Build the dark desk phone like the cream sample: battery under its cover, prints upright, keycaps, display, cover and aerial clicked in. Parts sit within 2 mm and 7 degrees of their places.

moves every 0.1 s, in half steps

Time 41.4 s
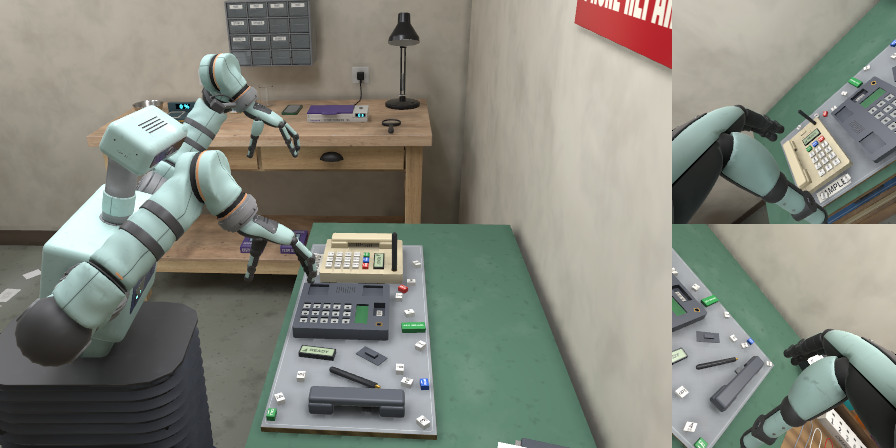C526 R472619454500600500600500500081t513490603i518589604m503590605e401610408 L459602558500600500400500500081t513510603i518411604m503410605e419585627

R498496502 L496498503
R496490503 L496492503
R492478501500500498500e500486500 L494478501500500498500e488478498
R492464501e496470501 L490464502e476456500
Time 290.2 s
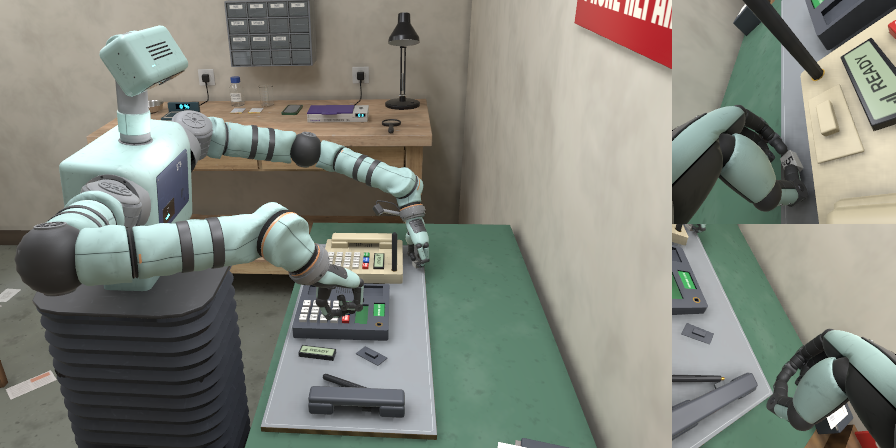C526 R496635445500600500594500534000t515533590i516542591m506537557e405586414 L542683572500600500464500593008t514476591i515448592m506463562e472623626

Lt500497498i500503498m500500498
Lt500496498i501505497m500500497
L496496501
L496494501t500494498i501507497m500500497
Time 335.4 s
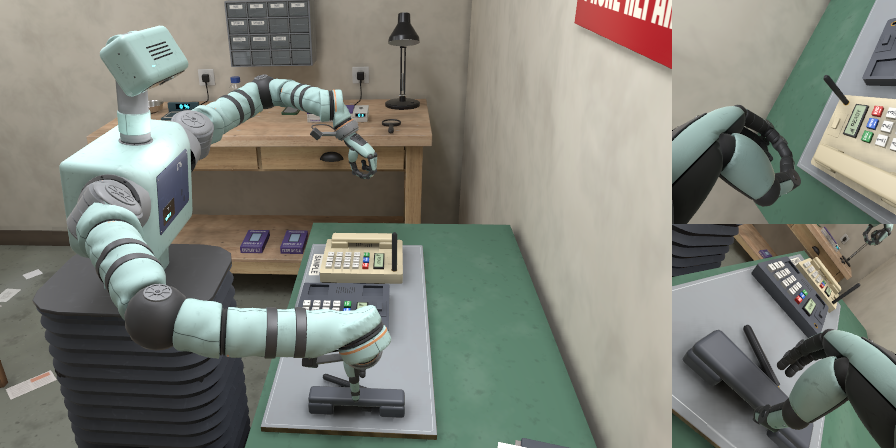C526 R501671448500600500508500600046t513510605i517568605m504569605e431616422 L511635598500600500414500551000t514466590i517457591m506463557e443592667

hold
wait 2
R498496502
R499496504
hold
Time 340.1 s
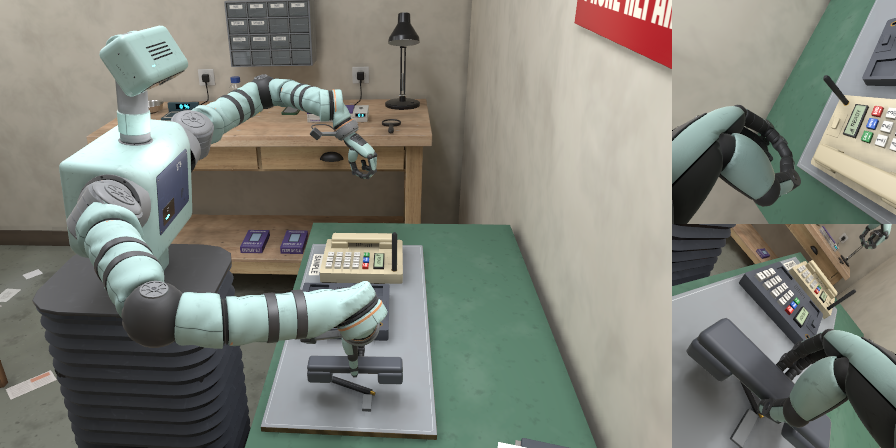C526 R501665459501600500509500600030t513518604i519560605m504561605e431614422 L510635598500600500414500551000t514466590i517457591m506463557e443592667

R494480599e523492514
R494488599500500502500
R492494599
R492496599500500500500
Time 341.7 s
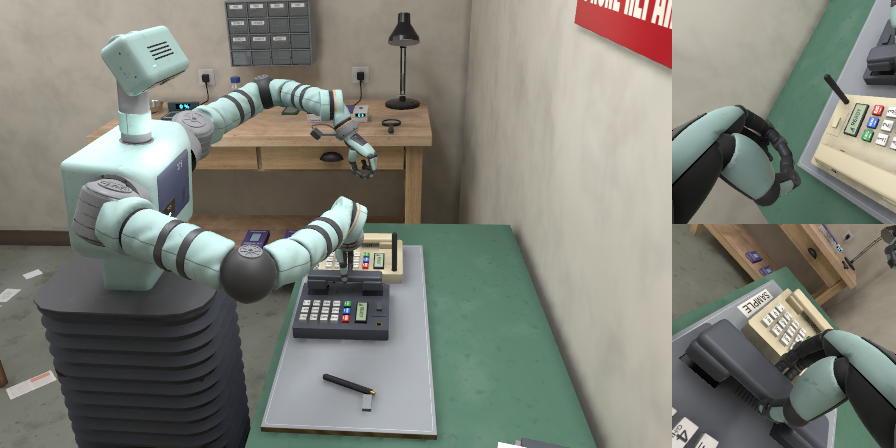C526 R498667536499600498509503600030t513518604i519560605m504561605e458618452 L511635598500600500414500551000t514466590i517457591m506463557e443592667

R498502498
hold
hold
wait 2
R497496496
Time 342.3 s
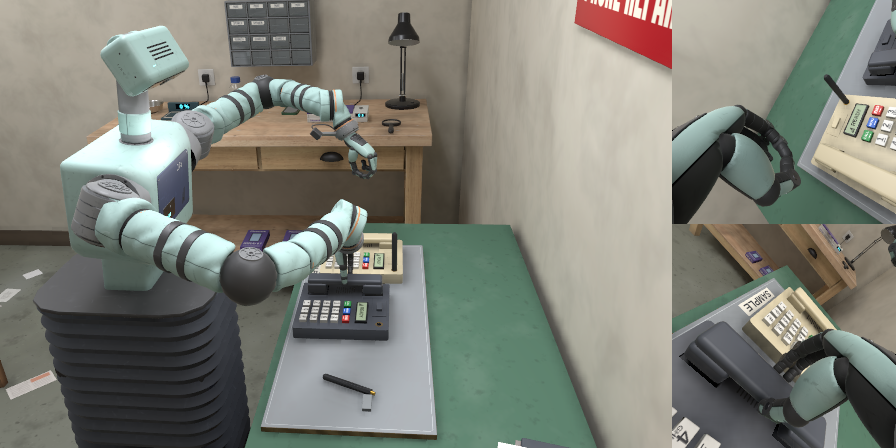C526 R498668536499600498509502600030t513518604i519560605m503561605e458618453 L511635598500600500414500551000t514466590i517457591m506463557e443592667

R497496494
Rt504527491i498481494m500490497
hold
hold
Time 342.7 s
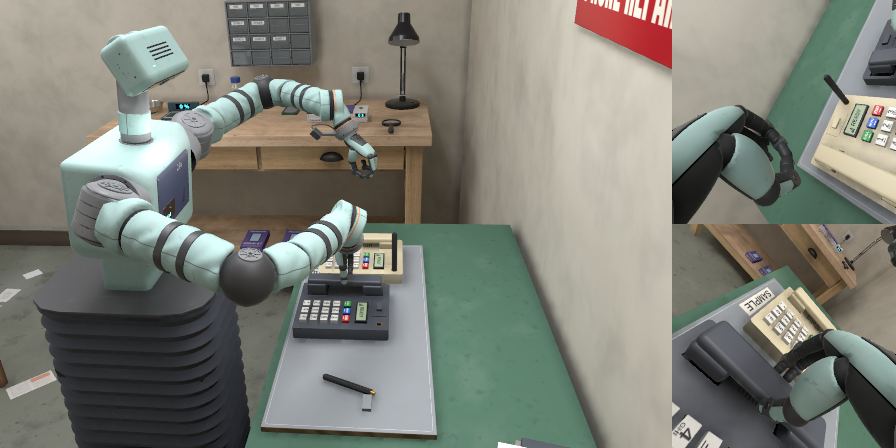C526 R498668535499600498509502600030t514518604i518560605m503560605e458618452 L511635598500600500414500551000t514466590i517457591m506463557e443592667

R498488500
R496482501498500500500
R496492499
R498506498
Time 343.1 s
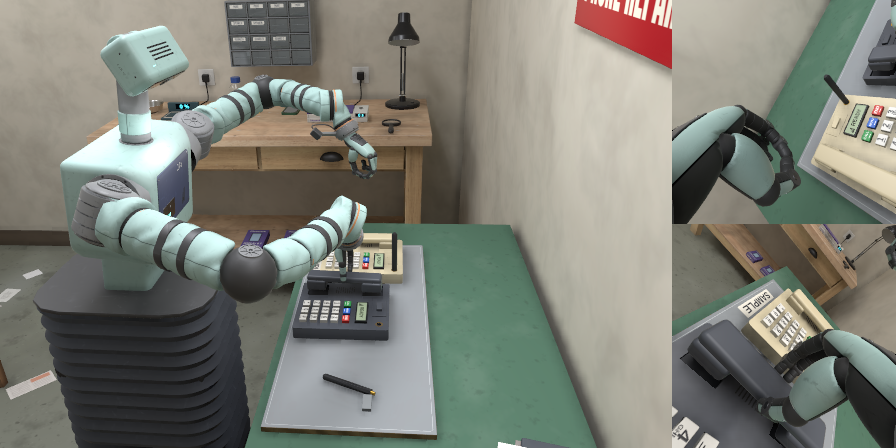C526 R497667536499600497509503600030t514518604i518560605m503560605e458617452 L511635598500600500414500551000t514466590i517457591m506463557e443592667

R498506498
R498500498
Rt501527491m501491497
hold
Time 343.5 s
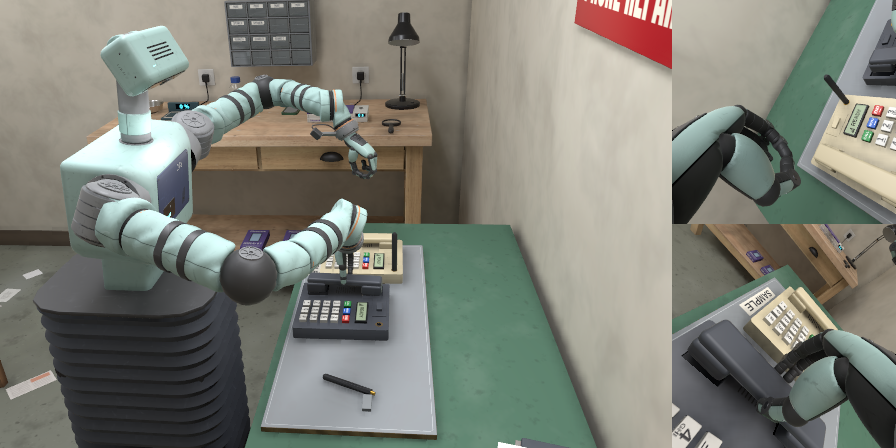C526 R497668535499600497509503600030t514518604i518560605m503560605e458618453 L511635598500600500414500551000t514466590i517457591m506463557e443592667

hold
R498502500500498500500
R498506500500496500500
R498506500
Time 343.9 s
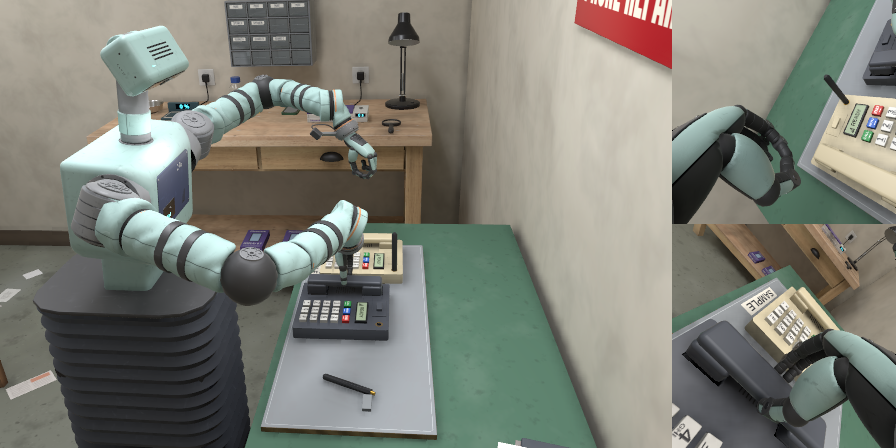C526 R497669536499600497508503600030t513518604i518560605m504560605e458619453 L511635598500600500414500551000t514466590i517457591m506463557e443592667

R498504498
R498504498
R498504498
R498504498
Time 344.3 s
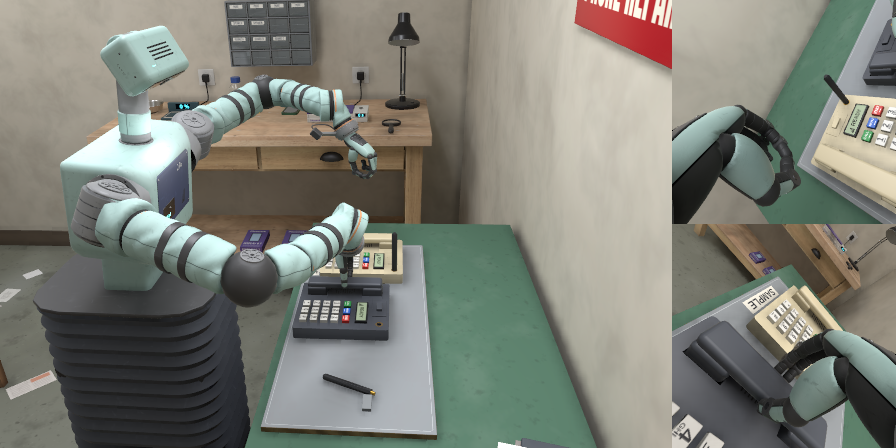C526 R498671536499600497508503600030t513517604i518560605m504560605e458619453 L510635598500600500414500551000t514466590i517457591m506463557e443592667

R498506498
R498506498500498500500
hold
Lt501498499
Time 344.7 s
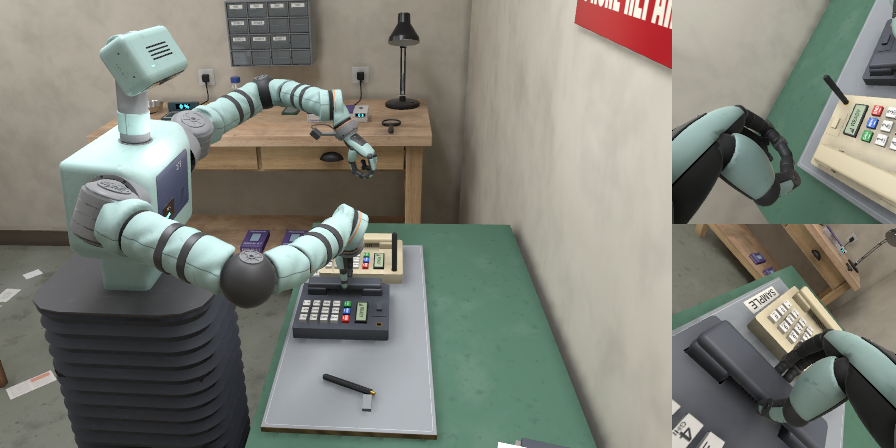C526 R498671536499600498507502600030t513517604i518559605m504560604e458620453 L510635598500600500414500551000t515466590i517457591m506463557e443592667

hold
R498504498
R498500498
R498496498
R498492498
R498490498 Lt500498499
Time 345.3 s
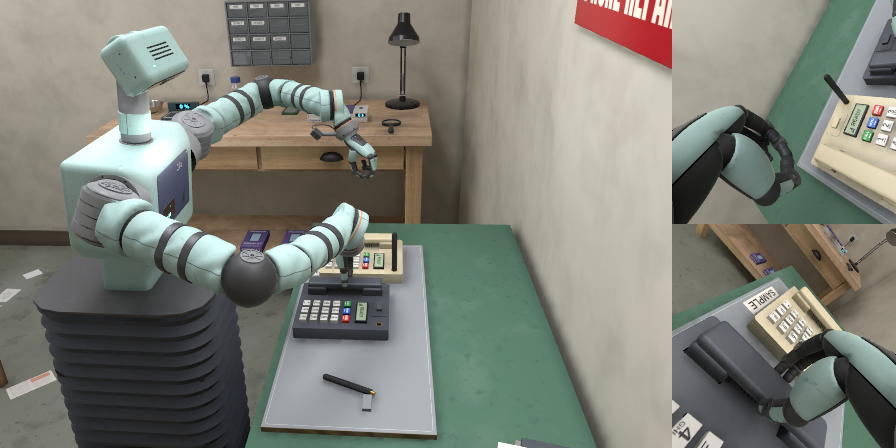C526 R498670536499600497507503600030t513517604i518560605m504560605e458620453 L511635598500600500414500551000t515466590i517457591m506463557e443592667

R498486498
R496486499
hold
R498494498
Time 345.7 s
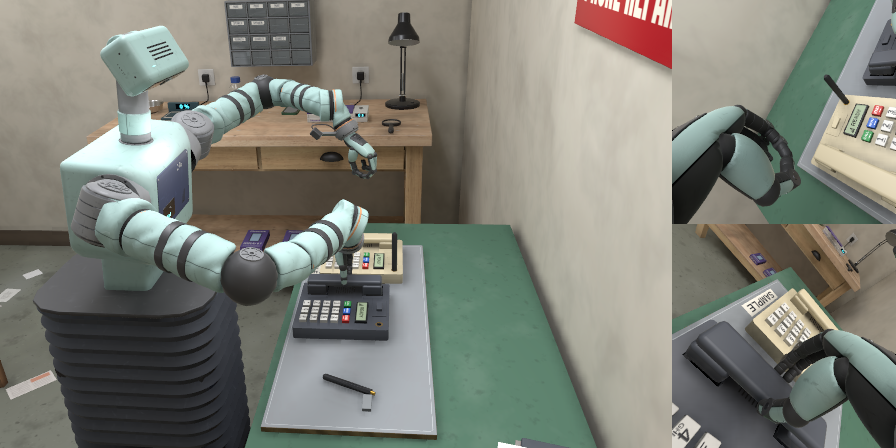C526 R497669536499600497507503600030t513517604i518560605m504560605e458618453 L510635598500600500414500551000t514466590i517457591m506463557e443592667

hold
hold
R500498498
hold
R498500498
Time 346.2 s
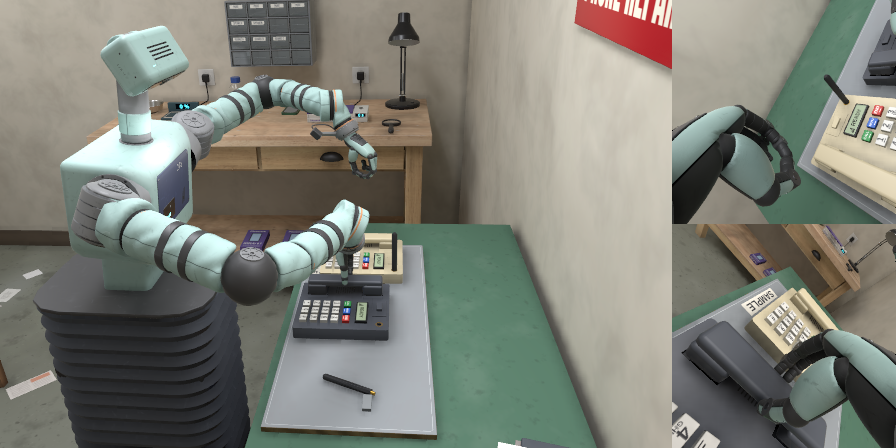C526 R498669536499600497507503600030t513517604i518560605m504560605e459619453 L511635598500600500414500551000t514466590i517457591m506463557e443592667

R498502498t501527491i499483495
R498504498
R498502498
R498500498
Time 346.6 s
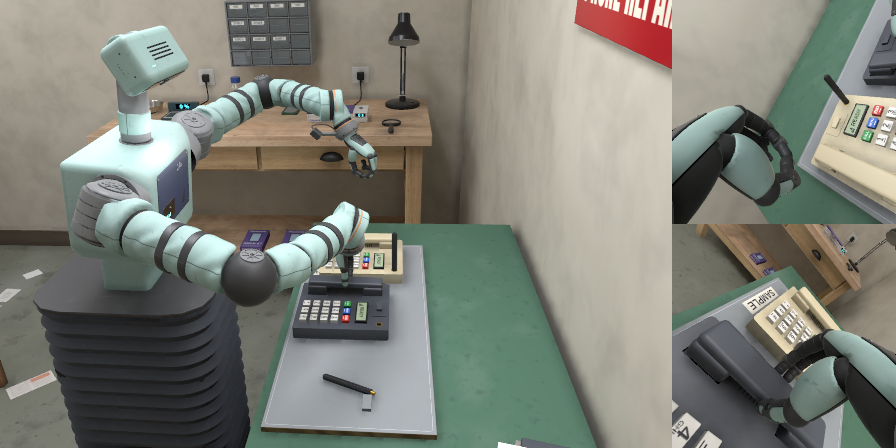C526 R498670536499600497507503600030t513517604i517560605m504560605e458619453 L511635598500600500414500551000t514466590i517457591m506463557e443592667

hold
hold
R498498498t501521495i500486497m500493499
Rt500507499i500495499m500498499
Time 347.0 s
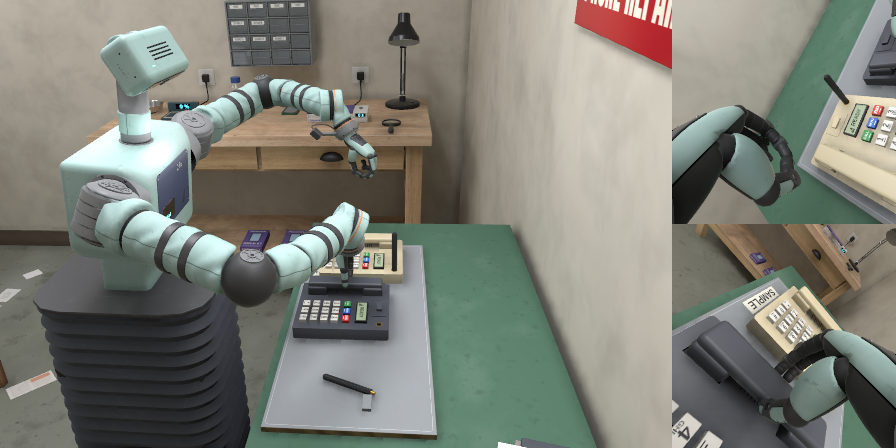C526 R498670536499600497507503600030t513517604i517560605m504560605e458619453 L511635598500600500414500551000t514466590i517457591m506463557e443592667

Rt500499500i500501500m500501500
Rt500499500
Rt500499500i500502500m500502500
Rt500498500i500502500m500502500
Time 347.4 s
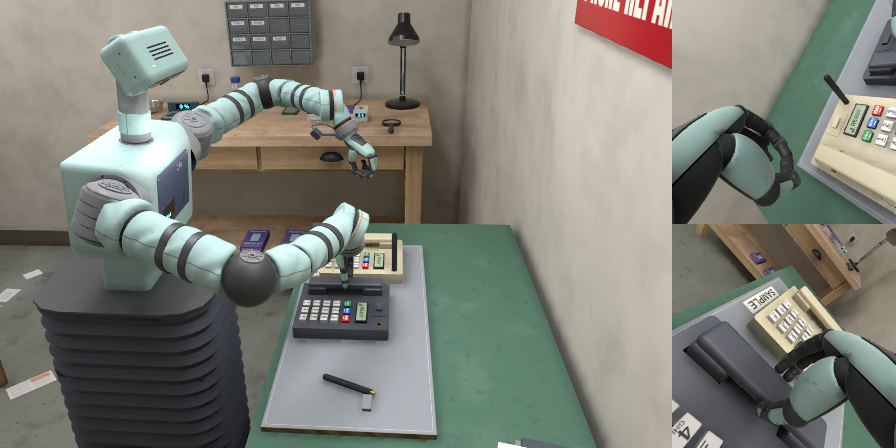C526 R498670536499600497507503600035t513515605i517562605m503562605e458620454 L511635598500600500414500551000t514466590i517457591m506463557e443592667

Rt500494500i500506500m500506500
Rt500493500i500507500m500506500
Rt500496500i500505500
hold
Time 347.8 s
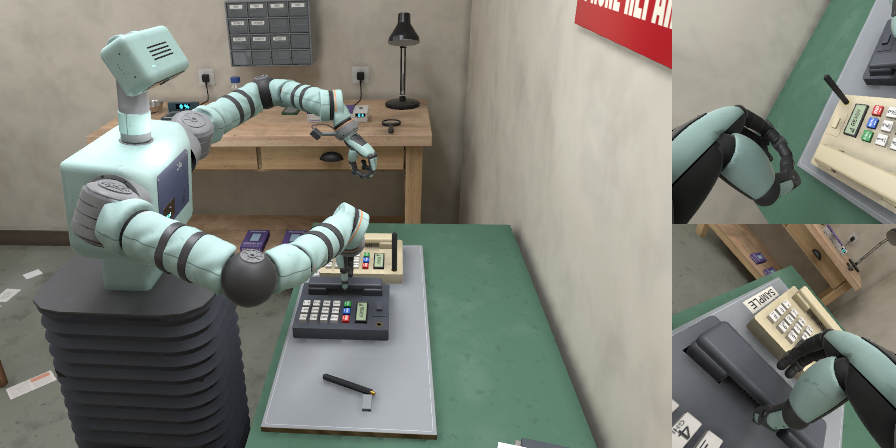C526 R498670536499600497507503600046t513509605i517568605m503568605e458619454 L511635598500600500414500551000t514466590i517457591m506463557e443592667

R498494498
R498486498
R498476498t500501500
R498470498
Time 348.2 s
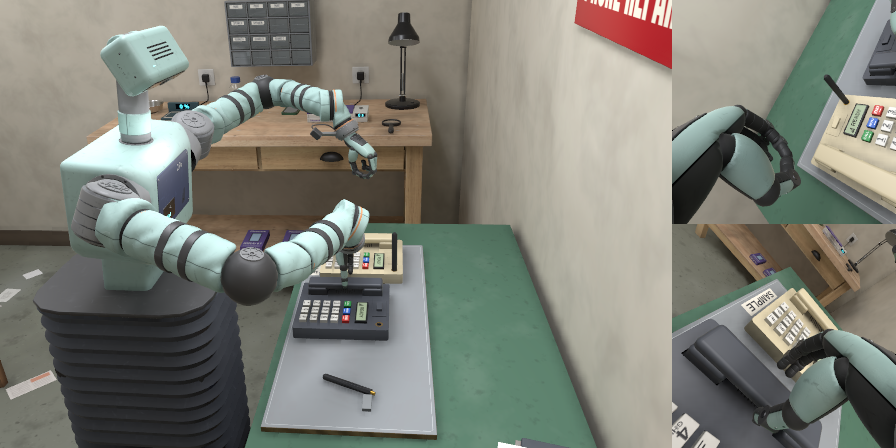C526 R498668536499600497507503600047t513509605i517568605m503568605e459618453 L511635598500600500414500551000t514466590i517457591m506463557e443592667

R498472498
R498482498
hold
hold
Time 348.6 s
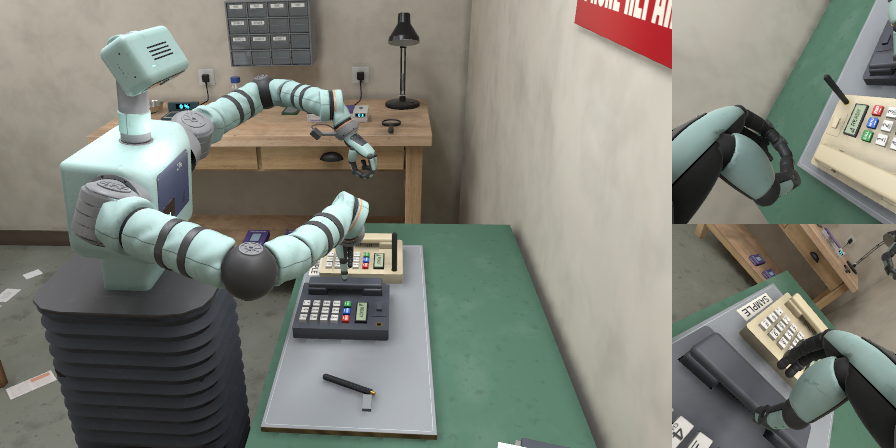C526 R498664536499600497507503600046t513510605i517568605m503568605e459616453 L511635598500600500414500551000t514466590i517457591m506463557e443592667

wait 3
Rt500498500i500503500m500496499
Rt500492501i498510501m500485491
Rt500485500i497516500m501474477
Rt500482498i496517498m502473466
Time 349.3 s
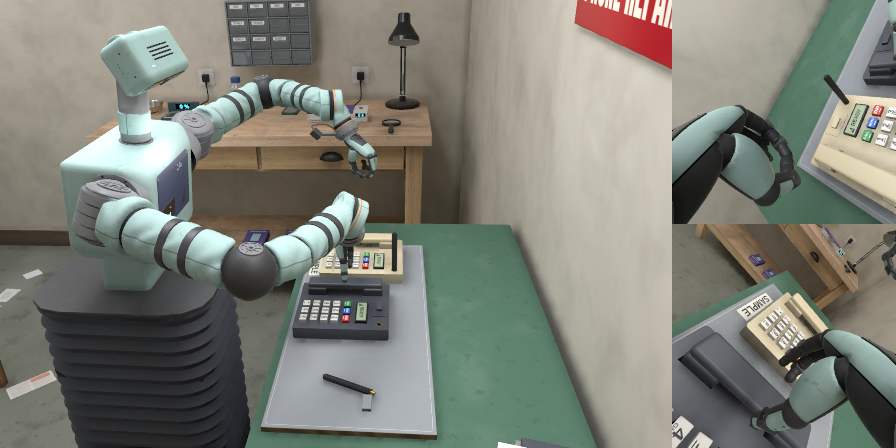C526 R498664536499600497507503600049t513506605i517575606m503559600e459616453 L511635598500600500414500551000t514466590i517457591m506463557e443592667

Rm502483467
Rt500492498m501493479
hold
Rm500499497
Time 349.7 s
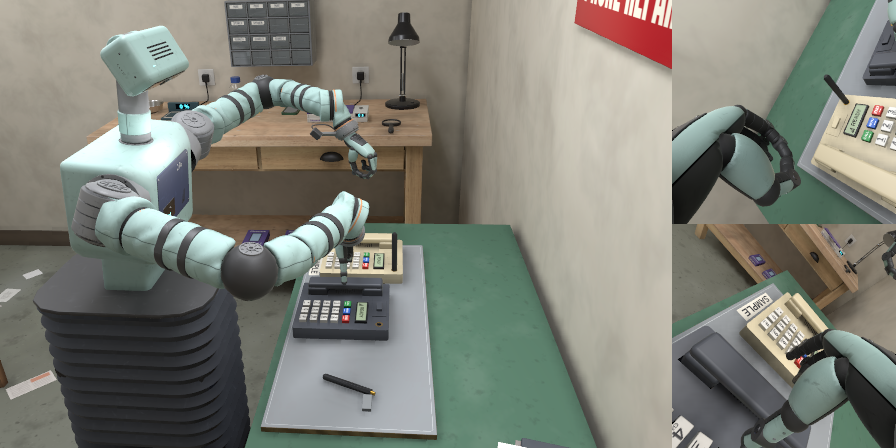C526 R498664536499600497507503600060t513490603i513589604m505537564e459616453 L511635598500600500414500551000t514466590i517457591m506463557e443592667

hold
R497494496t500507502i499494502m500500499
R497484486501502496500t500513502i499487502
R496474470501504492500t500517501i499484501
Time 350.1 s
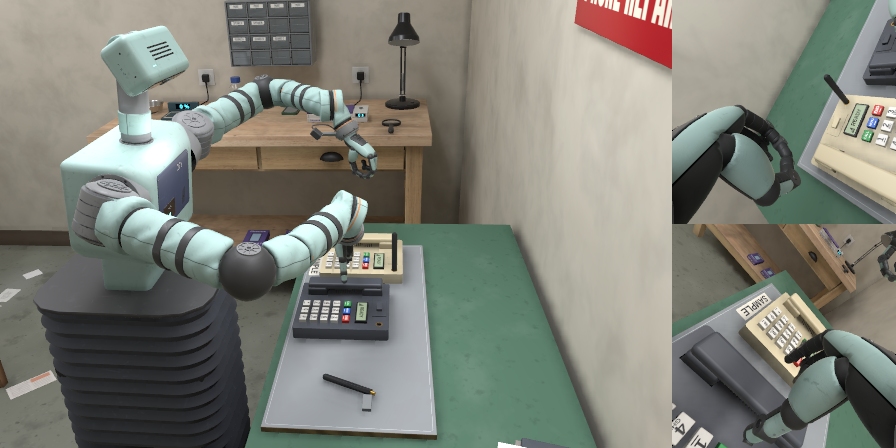C526 R498663534501600498508502600049t513497605i512580606m505537563e458615452 L511635598500600500414500551000t514466590i517457591m506463557e443592667

R495476442500506488500i500488500
R495482420499510482500t500510500i500491500
R495488405498514476500t500511500i500489500
R494494401496516470500t500514500i500488500
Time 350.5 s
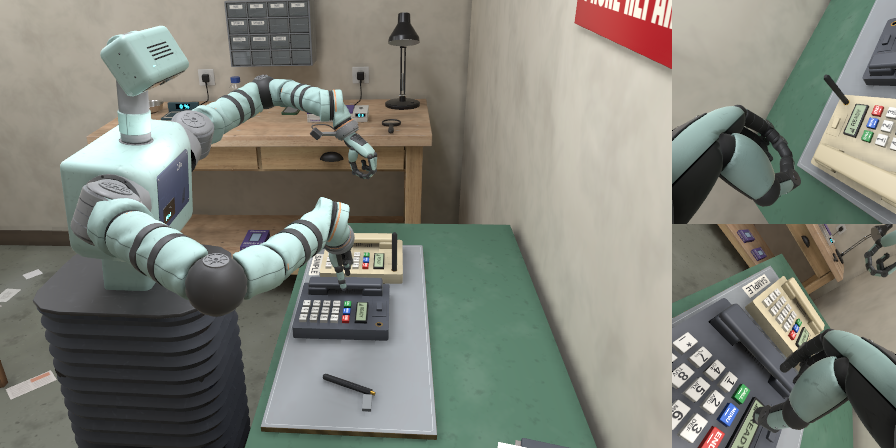C526 R498659516517599495517502599027t513512605i512566606m505537563e449612437 L511635598500600500414500551000t514466590i517457591m506463557e443592667

R494496401494516469500i500488500
R494498403494518467500t500505500i500494500
R495498405492518467500t500503500i500496500
R495500405490518467500t500501499i500496499
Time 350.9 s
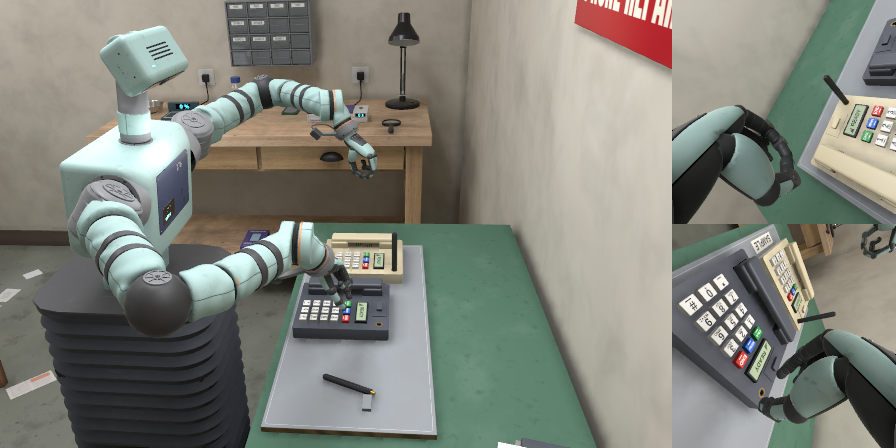C526 R497659494540591486531501595015t513520605i513558606m505537563e432610422 L510635598500600500414500551000t514466590i517457591m506463557e443592667

R497504405490518467500t501510498i502488497m500500498
R497508405488518468500t500501500i500499500m501500500
R497518407488518470500m500500501
R498530411489516474500i499506501m500500501
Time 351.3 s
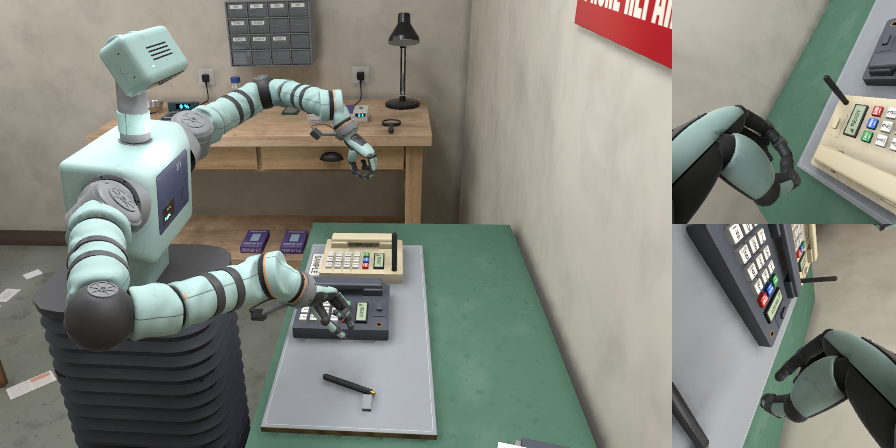C526 R497661475555579475542500591010t513523604i513554605m506536562e415609414 L510635598500600500414500551000t514466590i517457591m506463557e443592667

R497542427490512479500
R498552447491508485500
R498552470494506491500
R498542488
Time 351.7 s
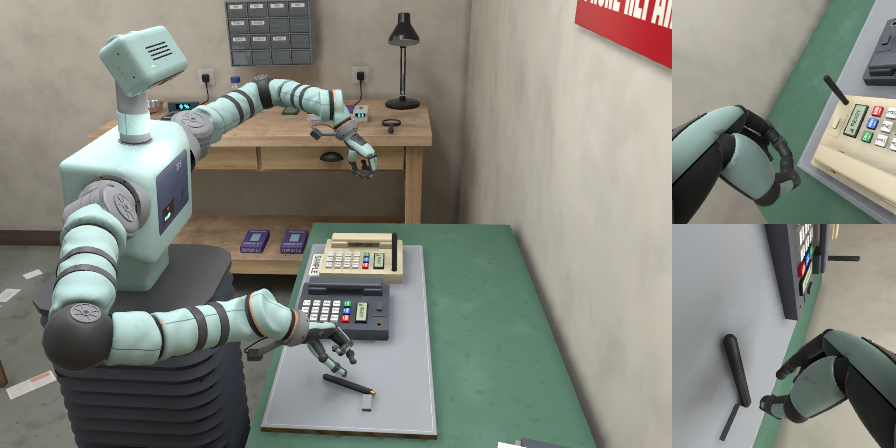C526 R497674463562571466548500588013t513521605i513557605m505537563e407616413 L511635598500600500414500551000t514466590i517457591m506463557e443592667

R498522498
R498506500
hold
hold
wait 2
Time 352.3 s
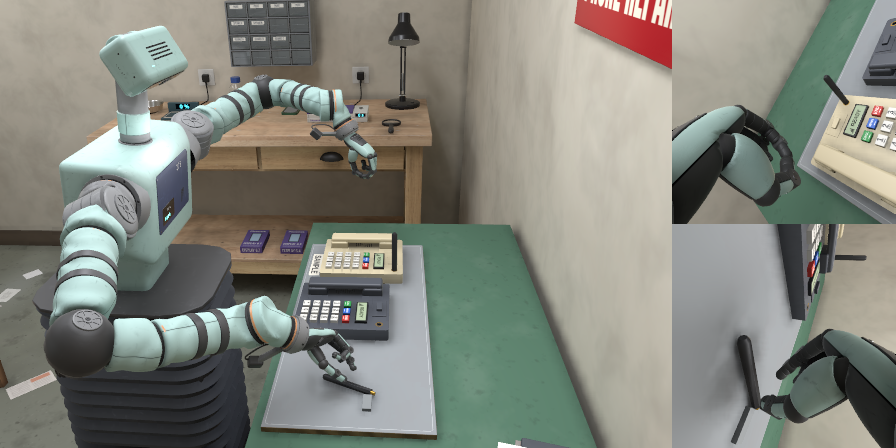C526 R497676462562571466548500588013t513521605i513557605m505537563e406619413 L511635598500600500414500551000t514466590i517457591m506463557e443592667

R500496502
hold
hold
hold
R496504501
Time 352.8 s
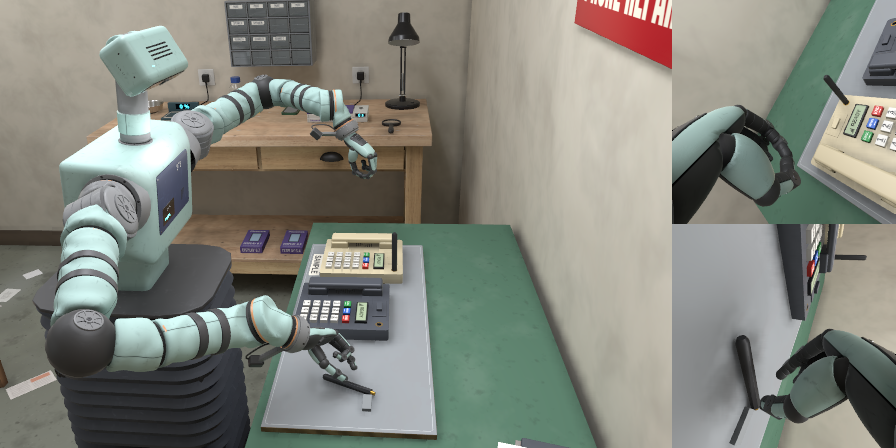C526 R498676463562571466548500588013t513521605i513557605m505537563e407619413 L511635598500600500414500551000t514466590i517457591m506463557e443592667

R496510501
R498512500
R498512502 Lt501499499
R498512502
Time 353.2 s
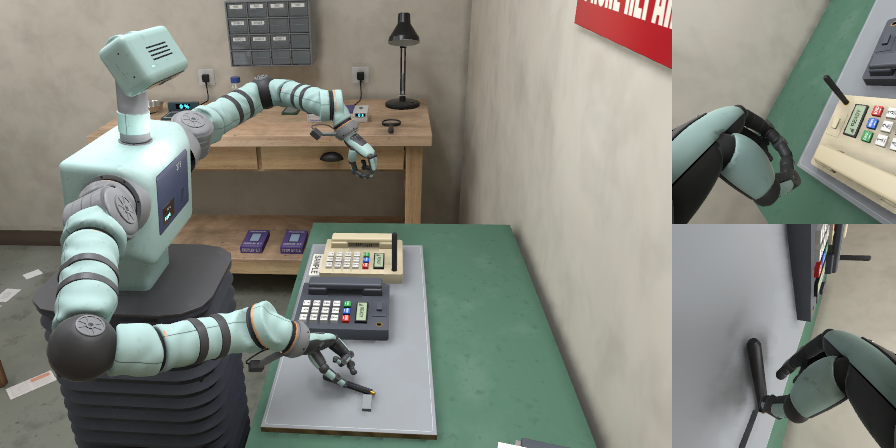C526 R497679463562571466548500588013t513521605i513557605m505537563e407622413 L511635598500600500414500551000t514466590i517457591m506463557e443592667

R498510500
R498510498
R498510500 Lt500498499
R498506502
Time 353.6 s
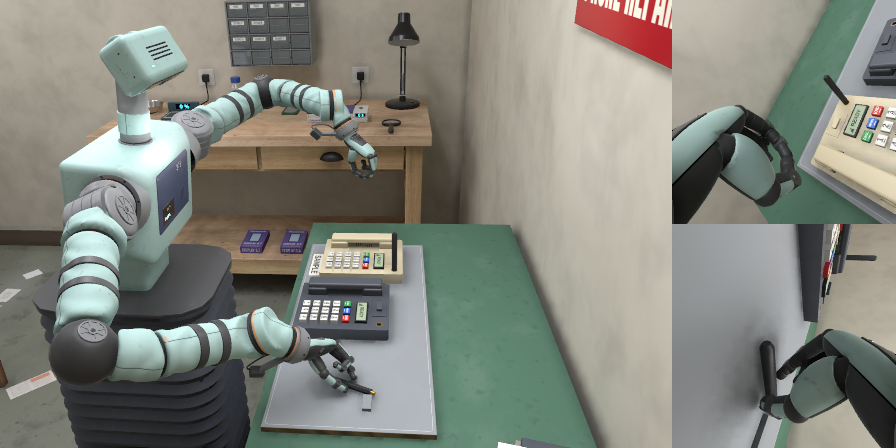C526 R497682463562571466548500588013t513521605i513557605m505537563e407624414 L511635598500600500414500551000t515467590i517457591m506463557e443592667

R498500500
hold
hold
Rt500504500i500498500
Rt500506500i500496500
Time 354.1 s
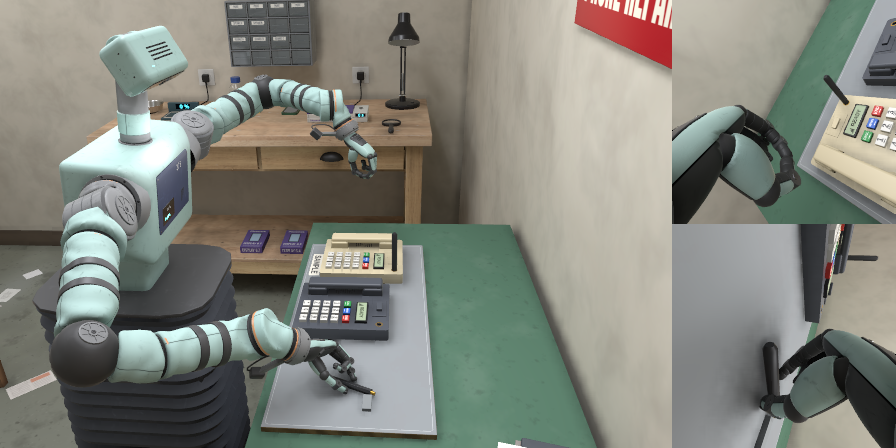C526 R497682463562571466548500588011t513523605i513556605m505537563e406624414 L511635598500600500414500551000t515467590i517457591m506463557e443592667

hold
Rt500505500i500496500
Rt500505500i500496500
Ri500496500
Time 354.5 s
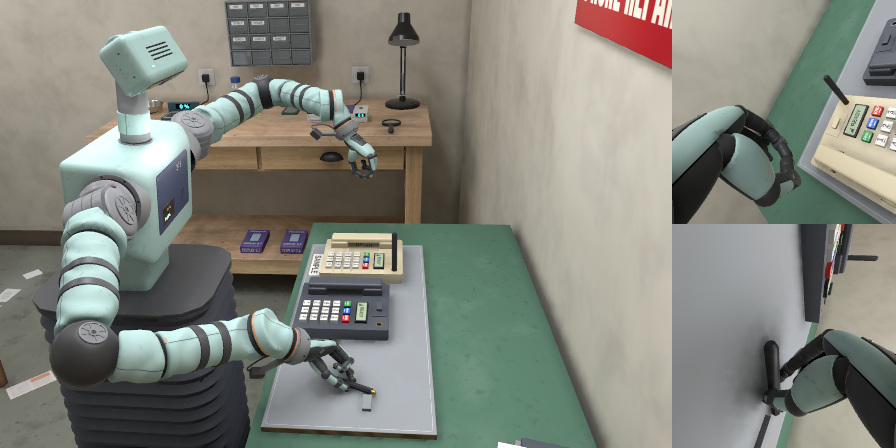C526 R497682463562571466548500588003t513528605i513552605m505537562e406624414 L511635598500600500414500551000t515467590i517457591m506463557e443592667

Rt500505500i501495500
Rt501505498i501495498m500500499
Rt501511496i502490496m500500497
Rt502516493i503485493
Rm500500497
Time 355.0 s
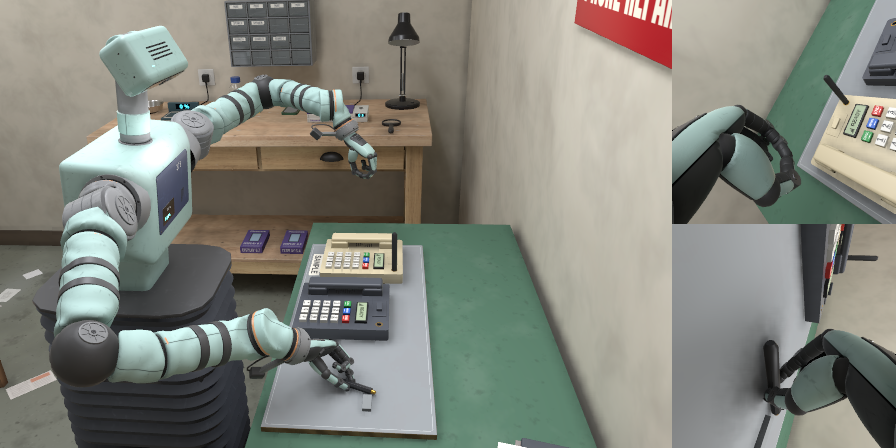C526 R497682463562571466548500588001t513530604i514550605m505537560e407624414 L511635598500600500414500551000t515467590i517457591m506463557e443592667

R498494500i502485495m500500497
R496490501
R498484500m500500497
R498480500
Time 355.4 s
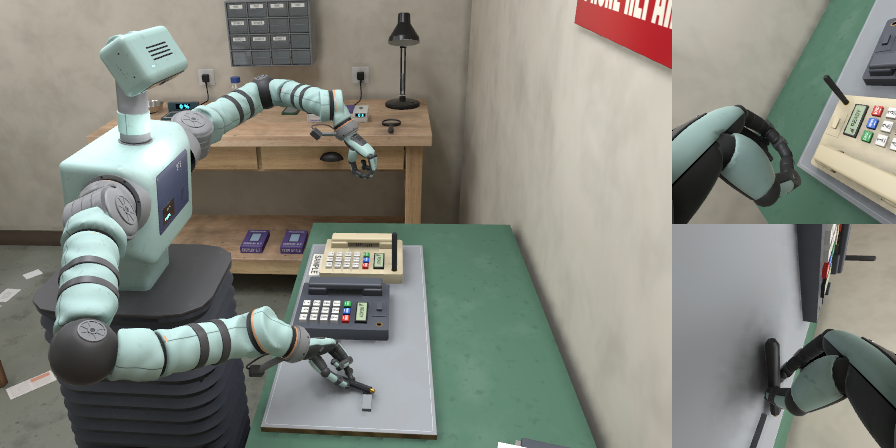C526 R497681463562571466548500588000t513531604i514551605m505537558e407623414 L511635598500600500414500551000t515467590i517457591m506463557e443592667

hold
R498494500i502485494m500500498
hold
hold
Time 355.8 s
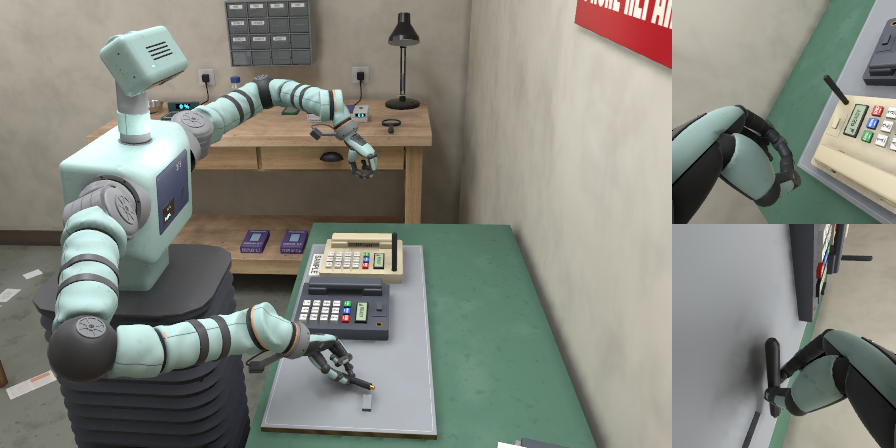C526 R497679463562571466548500588000t513531604i513550605m505537555e407622413 L511635598500600500414500551000t515467590i517457591m506463557e443592667

R498474502503502504500m500501498
R501450506505506507500
R507438515509510517500
R512436522515514524500
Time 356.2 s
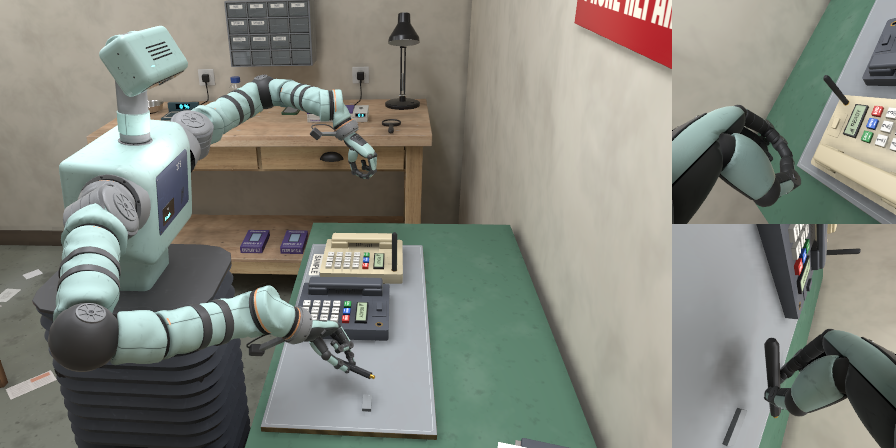C526 R498671464555576466552500585001t513531604i513550605m505538553e410615413 L510635598500600500414500551000t515467590i517457591m506463557e443592667

R516444530520518531500
R518456533525522536500
R518466533529524537500
R518474533531524535500e549490521
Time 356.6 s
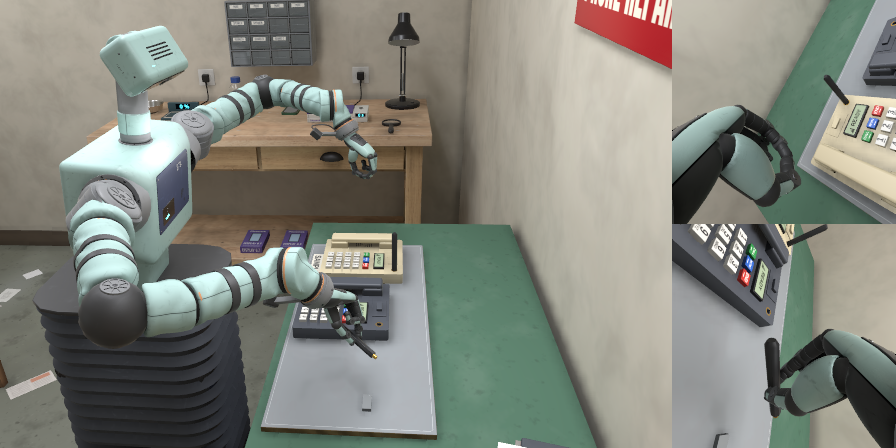C526 R502662471529592475565500576001t513531604i513550605m505538553e420609416 L511635598500600500414500551000t515467590i517457591m506463557e443592667

R516482534535524534500e545496522
R516488534537524534500e541502521
R518492531536524532500
R518494531538524530500
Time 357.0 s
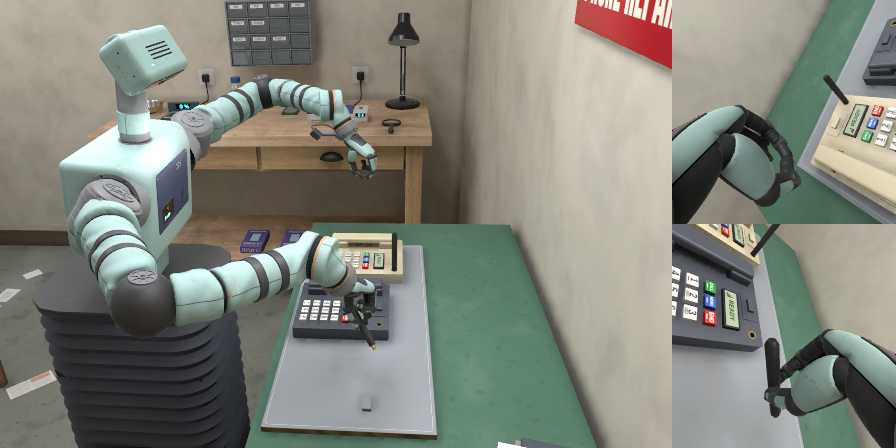C526 R505660478504600495577500564001t513531604i513550605m505538553e429609420 L510635598500600500414500551000t515467590i517457591m506463557e443592667

R518496531540524527500
R516498532541524525500
R516498532541524523500
R516500532541524521500
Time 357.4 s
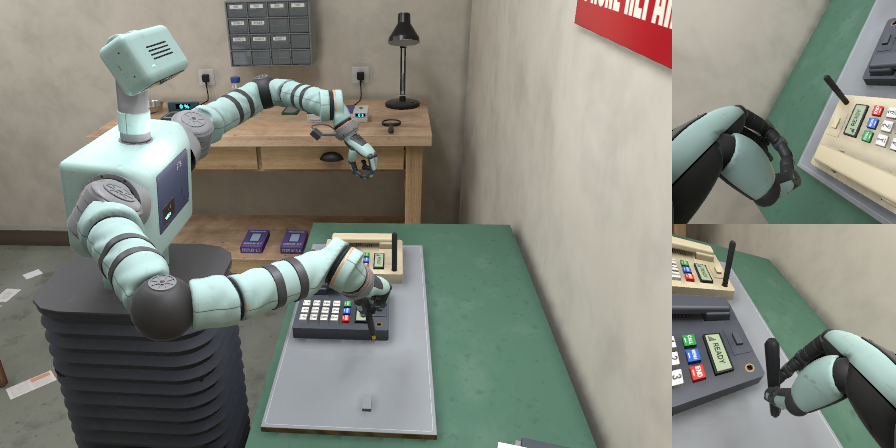C526 R509659486485595527587500549001t513531604i513550605m505538553e433613424 L511635598500600500414500551000t515467590i517457591m506463557e443592667

R517500536542524519500
R517500538542524517500
R517502538537520513500
R515502536530516509500
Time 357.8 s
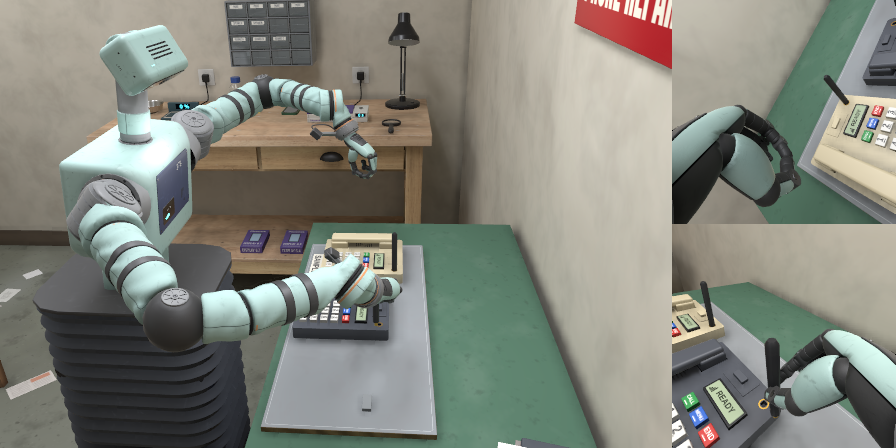C526 R513660495480579557595500532001t513531604i513550605m505538553e436621427 L511635598500600500414500551000t515467590i517457591m506463557e443592667

R509508525519510505500
R503514514510506500500
R499510506
R498502502500500500500
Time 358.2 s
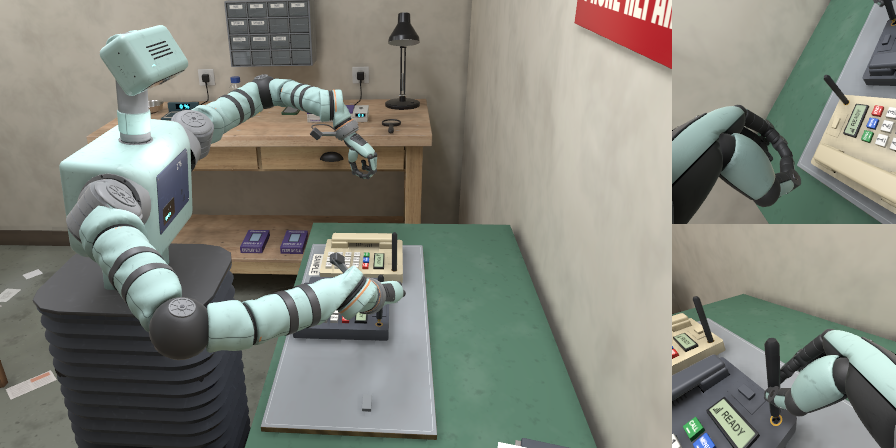C526 R515662501482571569597499526001t513531604i513550605m505538553e436625429 L511635598500600500414500551000t515467590i517457591m506463557e443592667

hold
hold
R495502497501500496500
R493506497501500494500
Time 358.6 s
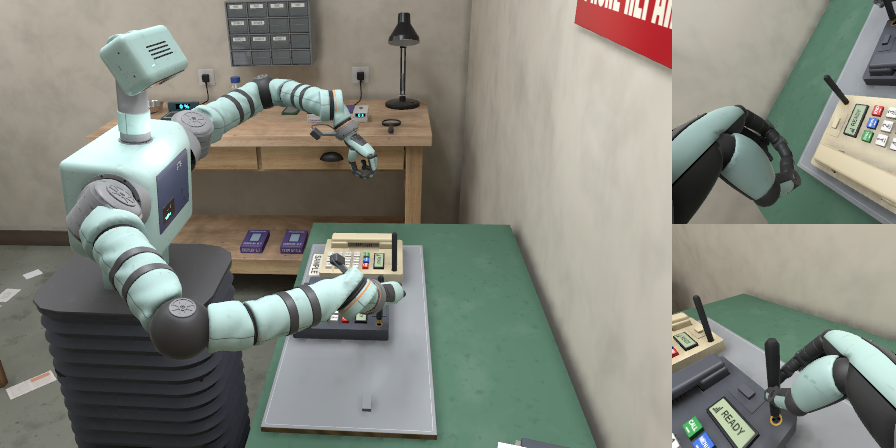C526 R515662501482571568597499526001t513531604i513550605m505538553e436626429 L511635598500600500414500551000t515467590i517457591m506463557e443592667

hold
R498498498
hold
hold
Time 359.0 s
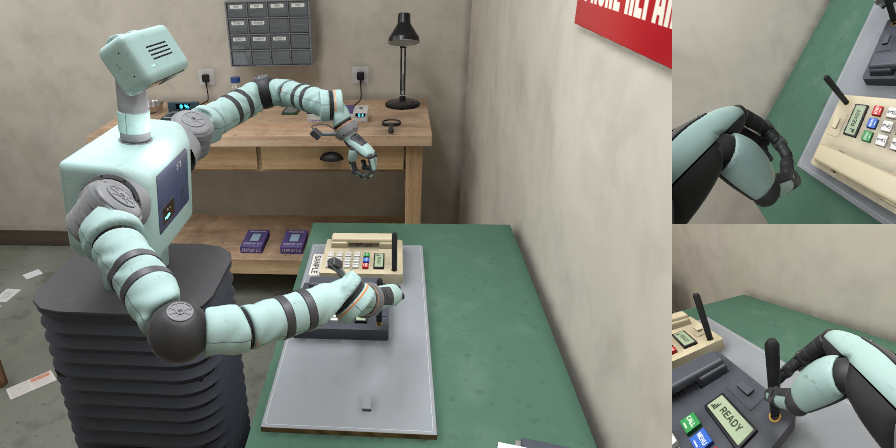C526 R515664500484571569597497526001t513531604i513550605m505538553e435627428 L511635598500600500414500551000t515467590i517457591m506463557e443592667

R496498503
hold
R498500500
R498504500
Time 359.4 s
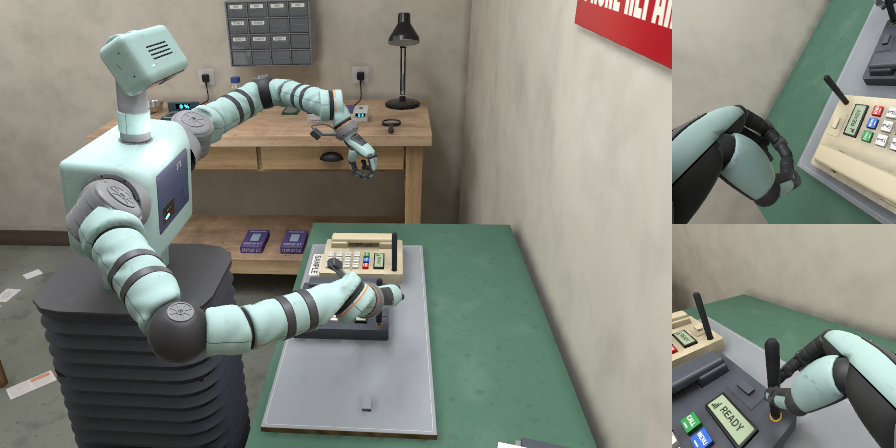C526 R515664500484571569597497526001t513531604i513550605m505538553e435627428 L511635598500600500414500551000t515467590i517457591m506463557e443592667

R498506500t501514495i503484494
R498506500
hold
hold
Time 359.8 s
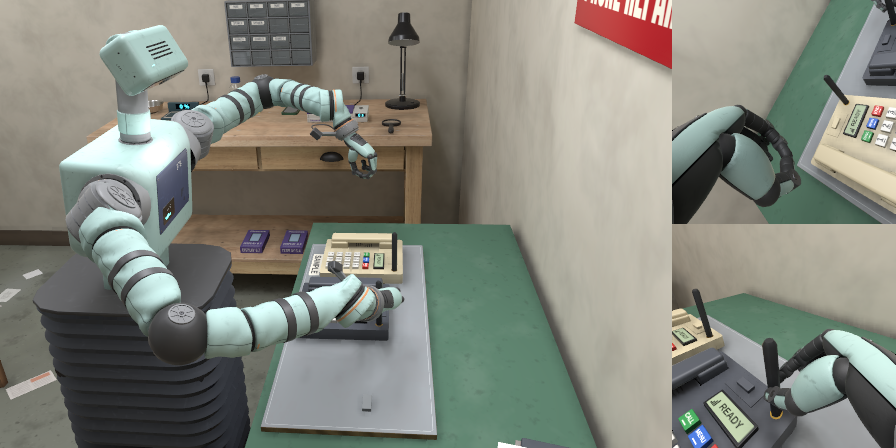C526 R515666501484571569597497526001t513530604i514550605m505538553e435628429 L511635598500600500414500551000t515467590i517457591m506463557e443592667

Li500502499
Lt501497500
Rt501511496i501488495
Rt500504499i500496499
